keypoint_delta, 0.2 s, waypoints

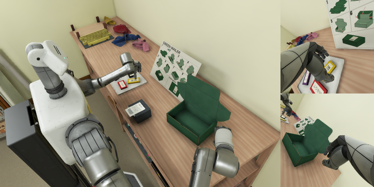R 253 805 520, 15 88 45, 28 -47 84, 16, tips 16 34 134, 25 66 135, 6 67 135, -11 68 131. L -138 908 1207, 1 100 0, -27 0 -96, 71, tips 11 -7 134, 25 -95 135, 7 -95 135, -12 -96 131. Base. Camera 1016, -9 68 73, 99 13 0

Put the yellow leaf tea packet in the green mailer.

R500500499499502497501498505t500500501i500500500m500501500r500500500 L480505535525501494473501509t500500500i500499500m500499500r500500500
